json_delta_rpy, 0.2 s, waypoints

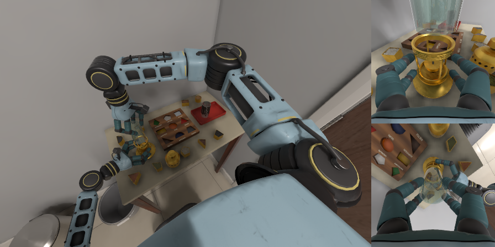R 476 -33 204, 0 -1 -100, -69 72 0, 31, tips 19 -23 130, 19 24 130, -19 25 130, -19 -26 130. L 476 -23 49, 34 -90 -27, -94 -35 0, 68, tips 18 42 131, 19 -42 131, -19 -42 131, -19 43 131. Base. Head -33 50. Camera 118 -40 587, 53 -35 -77, -54 -84 0

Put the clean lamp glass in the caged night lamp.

{"right": {"position": {"x": 0.8, "y": 3.2, "z": -7.9}, "rotation": {"roll": 0.5, "pitch": -0.3, "yaw": 0.0}, "grip": 0.14, "thumb": {"thumb_x": -0.2, "thumb_y": 8.6, "thumb_z": -2.8}, "index": {"index_x": 0.0, "index_y": -14.4, "index_z": -4.8}, "middle": {"middle_x": 0.0, "middle_y": -16.7, "middle_z": -4.8}, "ring": {"ring_x": 0.0, "ring_y": 17.8, "ring_z": -5.8}}, "left": {"position": {"x": 0.0, "y": -0.9, "z": 0.0}, "index": {"index_x": 0.0, "index_y": -0.3, "index_z": 0.0}, "middle": {"middle_x": 0.0, "middle_y": -0.3, "middle_z": 0.4}, "ring": {"ring_x": 0.0, "ring_y": -0.4, "ring_z": 0.0}}, "base": {"forward": -0.1, "left": -0.2, "turn_left": 0.0}}
